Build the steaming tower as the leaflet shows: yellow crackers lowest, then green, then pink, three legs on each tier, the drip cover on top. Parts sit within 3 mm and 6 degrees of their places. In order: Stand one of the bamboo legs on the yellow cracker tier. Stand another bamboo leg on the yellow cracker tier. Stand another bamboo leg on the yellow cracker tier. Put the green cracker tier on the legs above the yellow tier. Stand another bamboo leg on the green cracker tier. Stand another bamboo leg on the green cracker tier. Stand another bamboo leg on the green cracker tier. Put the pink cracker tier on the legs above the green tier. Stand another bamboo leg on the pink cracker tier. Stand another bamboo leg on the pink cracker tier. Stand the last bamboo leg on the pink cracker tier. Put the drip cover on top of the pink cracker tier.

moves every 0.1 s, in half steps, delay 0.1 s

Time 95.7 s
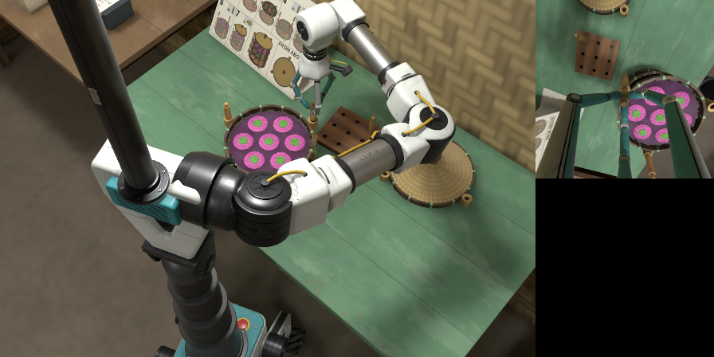C557 R513815507500600500421500439013t500487698i510506699m488507699e563748434

R498510498
R498510498i482491492m518493493
R496508498
R496506500
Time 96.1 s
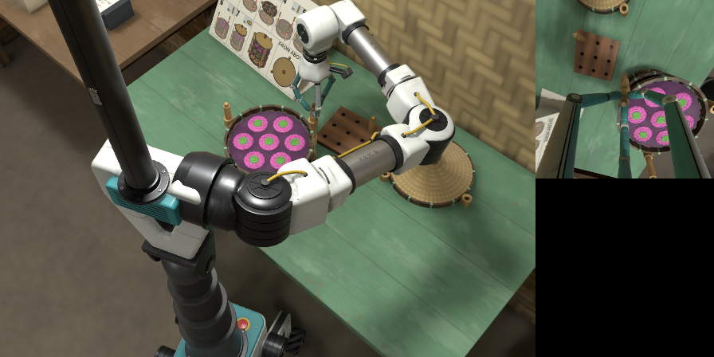C557 R513817507500600500421500439013t500487698i510506699m488507699e563749434

hold
hold
R498498498
hold
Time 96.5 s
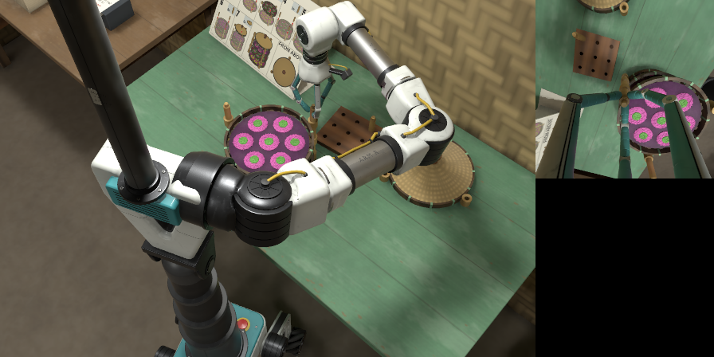C557 R513817507500600500421500439013t500488698i510506699m488507699e563749434

hold
R498496498t500505498i491495496m509496497
R498494500t500501500i500500501m500500501
R498492500t500499500i501500500m499500500
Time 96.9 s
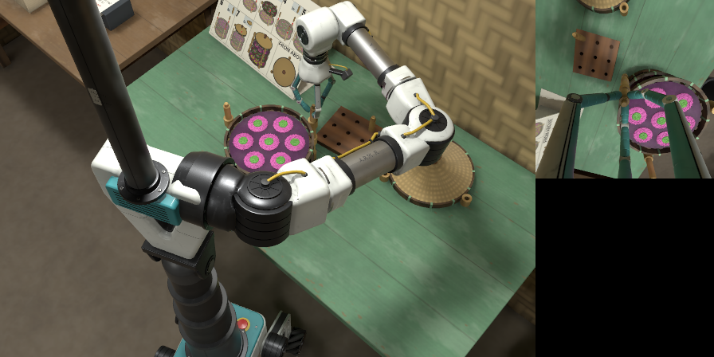C557 R513817507500600500421500439014t500487698i511506699m487508699e563749434

R496490500t500498500i501501500m499501500
R496488498t500498500i501501499m499501499
R496482498t500497500i502501500m498501500
R498468498t500495501i506503500m496502500
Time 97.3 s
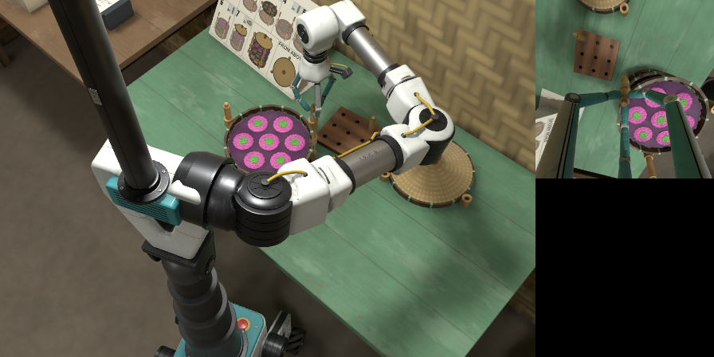C557 R513816507500600500421500439018t500485698i512507699m486509699e563749434

R500452498
R508442503
R521442509t500499500
R541464519t500499500
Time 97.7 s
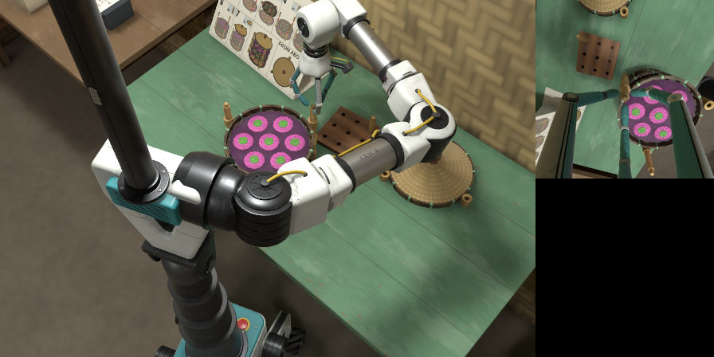C557 R515808508500600500421500439028t500480699i518510700m482511699e563745434

R564492530
R583526539
R593550544
R597570544
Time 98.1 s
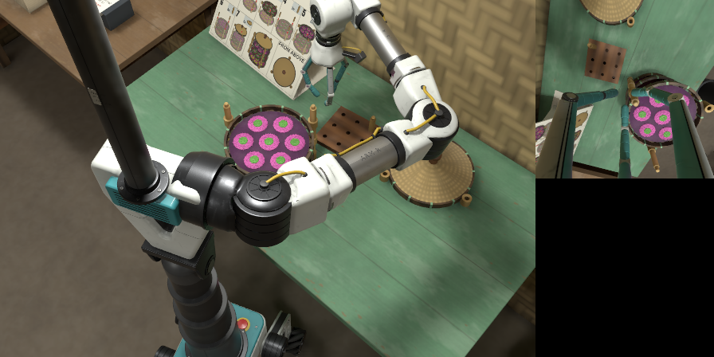C557 R526810513499600499421499439029t500479699i518510700m482511700e564745433

R597578544
R595586540
R591590540
R589594539
